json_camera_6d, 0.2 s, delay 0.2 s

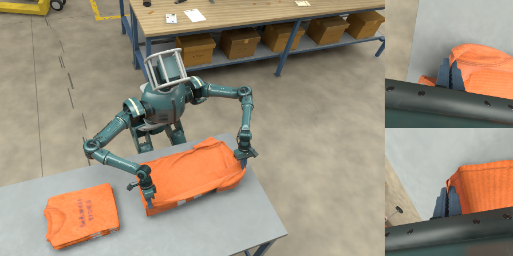R -224 411 1599, 9 91 40, -36 -35 87, 3. L 296 224 1758, 4 86 51, -93 22 -30, 3. Base. Camera 2407, 9 -64 -76
{"right": {"position": [-0.224, 0.411, 1.599], "rotation": [-0.929, 0.223, -0.294, -0.358, -0.349, 0.866], "gripper": 0.003}, "left": {"position": [0.296, 0.224, 1.758], "rotation": [0.372, 0.457, -0.808, -0.927, 0.220, -0.302], "gripper": 0.003}, "base": [0.000, 0.000, 0.000]}

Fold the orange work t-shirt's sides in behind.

{"right": {"position": [-0.228, 0.399, 1.607], "rotation": [-0.929, 0.222, -0.297, -0.355, -0.302, 0.885], "gripper": 0.001}, "left": {"position": [0.291, 0.210, 1.763], "rotation": [0.373, 0.470, -0.800, -0.927, 0.219, -0.304], "gripper": 0.000}, "base": [0.000, 0.000, 0.001]}
